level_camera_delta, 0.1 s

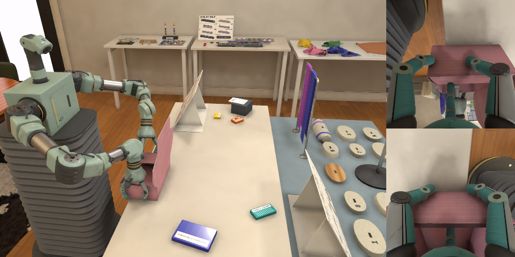R -271 923 1062, -1 100 -6, -77 3 63, 70, tips 0 -43 146, 37 22 146, -37 21 146. L -261 876 1306, -4 87 -49, 93 21 30, 73, tips 0 42 146, 38 -22 146, -41 -24 147. Base. Camera 942, -1 48 87, 100 2 0

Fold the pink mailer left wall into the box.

R499511501497500501518t500501500i500500500m474509501 L500506501511500493488t500496499i493503499m506504499 B500500500
